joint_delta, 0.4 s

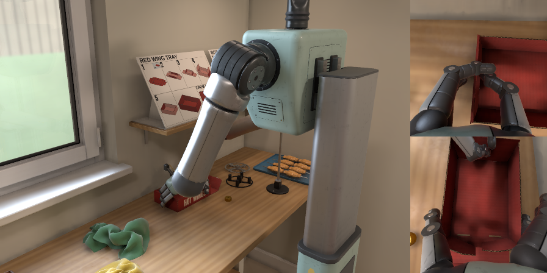R joints 35 9 -5 35 -74 -40 55, 565 -97 48, -2 61 -79, 99 13 8, 126, tips 0 -84 141, 23 103 128, 0 103 128, -23 88 139. L joints 19 13 -62 77 24 -58 131, 570 47 39, 61 6 -79, 3 -100 -6, 3, tips 0 8 144, 23 16 123, 0 -13 146, -23 -30 147. Torso joints 926. Base. Camera -466 955 757, 64 -71 -31, -74 -67 0

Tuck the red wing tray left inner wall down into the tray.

R507499499487504502493500t499501500i500499500m500499500r500497502 L527469455426533485485497t500486493i500493505m500513495r500501500 T499 B500500500
